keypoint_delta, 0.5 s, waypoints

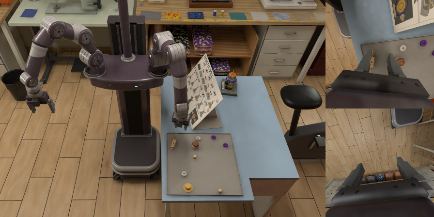R -627 1126 976, 0 100 0, 100 0 1, 94. L 124 1253 972, 6 98 20, 95 0 -31, 46. Base. Camera 1374, 1 75 66, 100 -1 0

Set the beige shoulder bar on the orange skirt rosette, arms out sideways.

R500500500 L461540455499500498498501495 B500500500
